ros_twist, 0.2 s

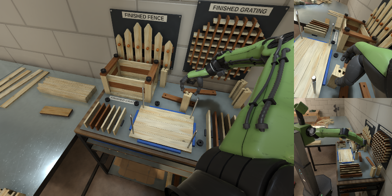R 424 -539 1017, -9 22 -97, 91 41 1, 55, tips 15 12 124, 23 81 125, 6 82 125, -10 40 66. Base. Head -35 47. Camera 115 -46 1534, 56 -39 -73, -58 -82 0

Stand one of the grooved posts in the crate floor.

twist: {linear: {x: 0.002, y: 0.001, z: -0.001}, angular: {x: 0.00, y: 0.00, z: 0.00}}
gripper: {position: 0.055}
thumb: {thumb_x: 0.000, thumb_y: 0.000, thumb_z: 0.000}
index: {index_x: 0.000, index_y: 0.000, index_z: 0.000}
middle: {middle_x: 0.000, middle_y: 0.000, middle_z: 0.000}
ring: {ring_x: 0.000, ring_y: 0.000, ring_z: 0.000}
cmd_vel: {linear: {x: 0.000, y: 0.000}, angular: {z: 0.00}}
head: {pan: 0.00, tilt: 0.00}
